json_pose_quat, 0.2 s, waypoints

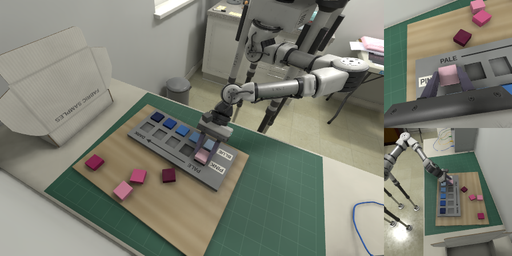R 757 136 64, 62 13 -77, 20 -98 0, 43. Base. Camera 1041 312 587, -49 -42 -76, -69 72 6
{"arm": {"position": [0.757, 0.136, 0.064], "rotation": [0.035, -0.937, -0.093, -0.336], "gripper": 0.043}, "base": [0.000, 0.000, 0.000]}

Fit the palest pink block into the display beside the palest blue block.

{"arm": {"position": [0.757, 0.135, 0.060], "rotation": [0.037, -0.937, -0.094, -0.334], "gripper": 0.033}}
